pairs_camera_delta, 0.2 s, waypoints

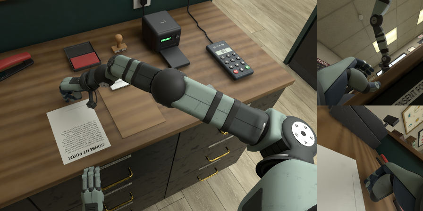R -314 -20 938, -34 57 75, -91 -39 -12, 0, tips 18 37 68, 14 40 105, 5 37 62, -8 34 55. L -181 200 795, -12 -71 70, -2 70 71, 30, tips 12 -18 105, 18 -60 105, 3 -61 105, -10 -61 102. Camera 1641, 6 -61 -79

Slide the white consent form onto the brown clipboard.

R: position x=+3 y=+8 z=-2 thumb thumb_x=+1 thumb_y=+1 thumb_z=+1 index index_x=-1 index_y=+3 index_z=+1 middle middle_x=+0 middle_y=+0 middle_z=+1 ring ring_x=+0 ring_y=+0 ring_z=+0 | L: position x=+0 y=+0 z=+0 grip=-1 thumb thumb_x=+0 thumb_y=+0 thumb_z=+0 index index_x=+0 index_y=+0 index_z=+0 middle middle_x=+0 middle_y=+0 middle_z=+0 ring ring_x=+0 ring_y=-1 ring_z=+0
